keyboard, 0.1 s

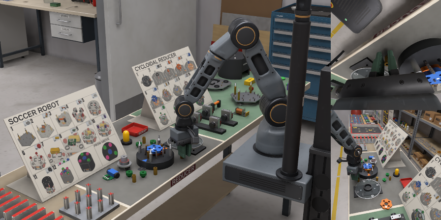R 59 868 1727, 1 100 0, -85 1 -52, 12. Base. Camera 899, -1 37 93, 100 2 0

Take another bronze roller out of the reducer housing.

> z5
